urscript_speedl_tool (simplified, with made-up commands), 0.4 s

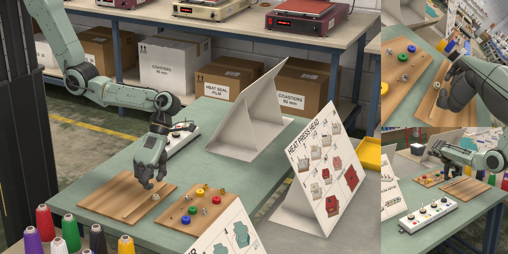R -132 939 1525, 0 100 0, -51 0 -86, 14, tips 22 33 129, 23 80 131, 8 53 89, -13 48 79. Base. Camera 988, -1 43 90, 100 2 0

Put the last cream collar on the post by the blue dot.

speedl(in_tool([0.009, 0.020, 0.038, 0.01, 0.00, 0.14]), a=5)
rq_move(223)
set_thumb([0.000, 0.000, 0.000])
set_index([0.000, 0.000, 0.000])
set_middle([0.000, 0.000, 0.000])
set_ring([0.000, 0.000, 0.000])
set_base([0.000, 0.000, 0.000])
